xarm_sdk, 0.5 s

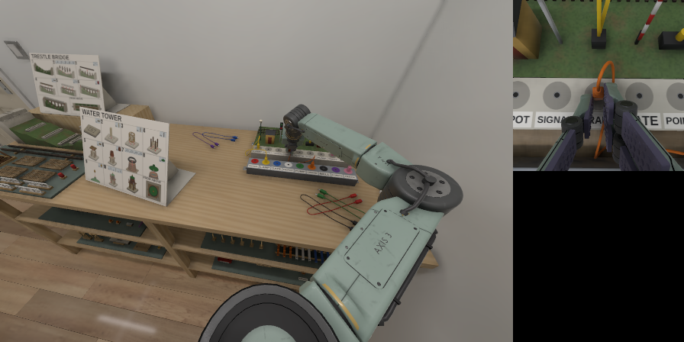R 907 -40 69, 53 -1 -85, -1 -100 0, 11. Base. Camera 238 13 532, 72 11 -68, 15 -99 0
arm.set_servo_cartesian([906.8, -39.7, 69.1, 179.9, -31.9, -0.4])
arm.set_gripper_position(76)
base.move(0.0, 0.0, 0.0)

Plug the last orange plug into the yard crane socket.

arm.set_servo_cartesian([906.7, -39.5, 69.5, 179.9, -31.8, -0.4])
arm.set_gripper_position(182)
base.move(-0.1, -0.1, 0.0)
